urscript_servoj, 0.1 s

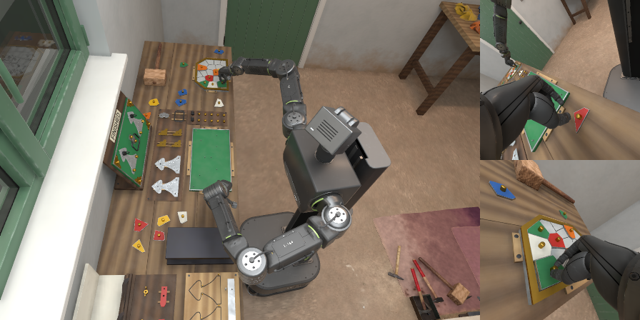R joints 75 107 -107 65 94 -24 20, 234 -811 38, 2 -5 -100, 56 -83 6, 1, tips 13 29 105, 14 48 106, 6 37 54, -8 36 48, -18 35 44. L joints 83 21 -95 103 110 -58 -50, 365 -68 76, 0 0 -100, 56 83 0, 10, tips 12 -23 104, 13 -55 105, 5 -37 62, -8 -34 56, -18 -32 50. Torso joints 663. Base. Camera 574 538 1251, -22 -54 -81, -97 21 11
servoj([1.3041, 1.8699, -1.8724, 1.1316, 1.6425, -0.4263, 0.3479]) # right
rq_move(253) # right
set_thumb([0.013, 0.029, 0.105]) # right
set_index([0.014, 0.048, 0.106]) # right
set_middle([0.006, 0.037, 0.054]) # right
set_ring([-0.008, 0.036, 0.048]) # right
set_little([-0.018, 0.035, 0.044]) # right
servoj([1.4517, 0.3611, -1.6543, 1.8018, 1.9133, -1.0108, -0.8708]) # left
rq_move(224) # left
set_thumb([0.012, -0.023, 0.104]) # left
set_index([0.013, -0.055, 0.105]) # left
set_middle([0.005, -0.037, 0.062]) # left
set_ring([-0.008, -0.034, 0.056]) # left
set_little([-0.018, -0.032, 0.050]) # left
set_torso([0.663])
set_base([0.000, 0.000, 0.0000])

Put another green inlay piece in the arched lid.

servoj([1.2975, 1.8691, -1.8851, 1.1395, 1.6327, -0.4073, 0.3681]) # right
rq_move(255) # right
set_thumb([0.014, 0.038, 0.102]) # right
set_index([0.015, 0.038, 0.103]) # right
set_middle([0.006, 0.037, 0.055]) # right
rq_move(223) # left
set_index([0.012, -0.055, 0.105]) # left
set_ring([-0.008, -0.034, 0.055]) # left
set_little([-0.017, -0.032, 0.050]) # left
